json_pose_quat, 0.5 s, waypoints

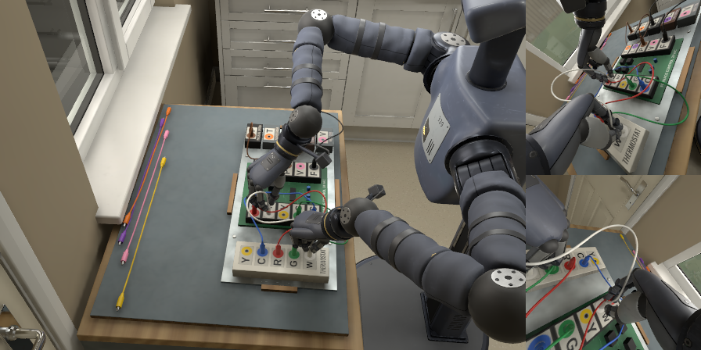R 489 105 86, 0 0 -100, 82 57 0, 7, tips 15 36 125, 24 56 126, 6 59 126, -10 40 66, -21 39 59. L 384 221 81, 0 0 -100, -81 58 0, 0, tips 15 -38 124, 23 -44 124, 6 -53 126, -10 -43 56, -22 -42 51. Base. Camera 445 889 977, 5 -70 -71, -100 -8 1
{"right": {"position": [0.489, 0.105, 0.086], "rotation": [0.000, 0.464, 0.886, 0.001], "gripper": 0.007, "thumb": [0.015, 0.036, 0.125], "index": [0.024, 0.056, 0.126], "middle": [0.006, 0.059, 0.126], "ring": [-0.010, 0.040, 0.066], "little": [-0.021, 0.039, 0.059]}, "left": {"position": [0.384, 0.221, 0.081], "rotation": [0.002, -0.458, 0.889, -0.001], "gripper": 0.000, "thumb": [0.015, -0.038, 0.124], "index": [0.023, -0.044, 0.124], "middle": [0.006, -0.053, 0.126], "ring": [-0.010, -0.043, 0.056], "little": [-0.022, -0.042, 0.051]}, "base": [0.000, 0.000, 0.000]}

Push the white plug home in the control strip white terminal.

{"right": {"position": [0.490, 0.104, 0.083], "rotation": [-0.002, 0.465, 0.886, -0.002], "gripper": 0.000, "thumb": [0.015, 0.036, 0.124], "index": [0.024, 0.052, 0.125], "middle": [0.007, 0.049, 0.125], "little": [-0.020, 0.039, 0.060]}, "left": {"position": [0.384, 0.221, 0.077], "rotation": [-0.001, -0.458, 0.889, 0.002], "thumb": [0.016, -0.048, 0.121], "index": [0.022, -0.042, 0.123], "middle": [0.006, -0.046, 0.123]}}
